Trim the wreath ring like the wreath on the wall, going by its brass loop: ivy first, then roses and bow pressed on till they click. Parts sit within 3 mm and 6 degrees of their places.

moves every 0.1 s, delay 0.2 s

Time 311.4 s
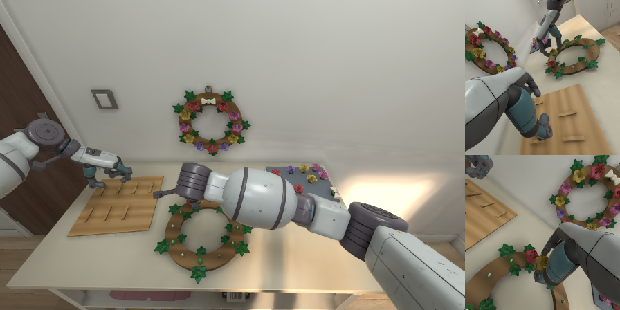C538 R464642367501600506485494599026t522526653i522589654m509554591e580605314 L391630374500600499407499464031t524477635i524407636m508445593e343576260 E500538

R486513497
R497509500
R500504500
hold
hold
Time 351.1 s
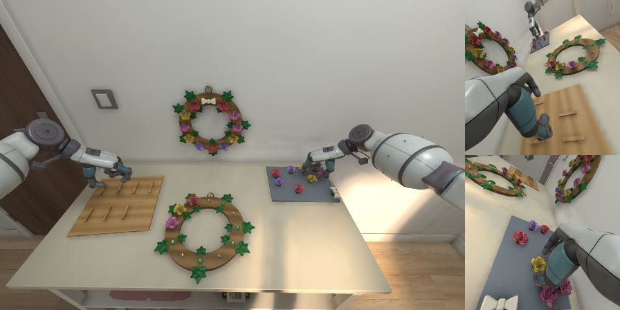C538 R593654410495600501406495534032t521521653i521594654m509554593e636577297 L391630374500600499407500464031t524477635i524407636m508445593e343576260 E500538

hold
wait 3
Rt500503500i500497500
Rt500507500i501494500
Rt500510500i501491500
Rt500501500i500500501
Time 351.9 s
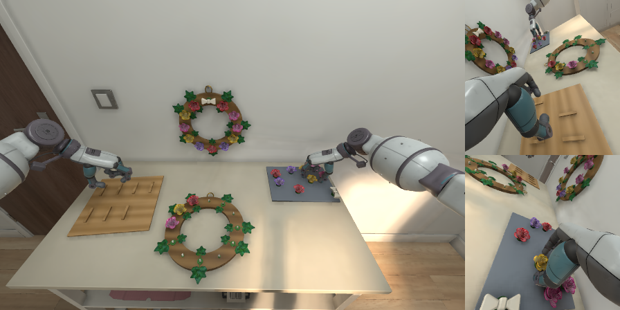C538 R593656410495600501406495534032t521522653i522593654m509554593e635578297 L390630374500600499407500464031t524477635i524407636m508445593e343576260 E500538

Rt500499500i500501500m500500499
Rt500498500m500500498
Rt500501500i500498499
Rt500502500i500498500
Rt500503500i500498500m500500502
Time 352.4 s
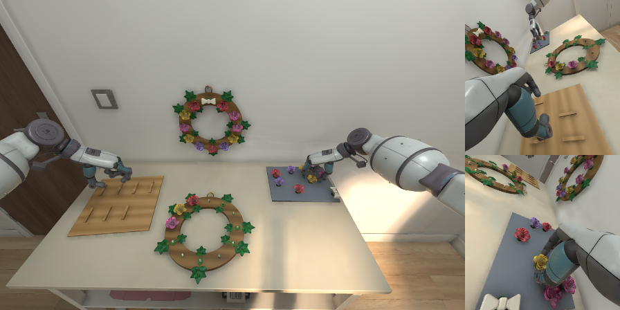C538 R593656410495600501406495534025t521526653i522590655m509554592e635578297 L391630374500600500407500464031t524477635i524407636m508445593e343576260 E500538

Rt500501500i500501500m500500502
Ri499500500m500500501
R500499500i500499500m500500499
R500493500t500501500m500500498
R499483499
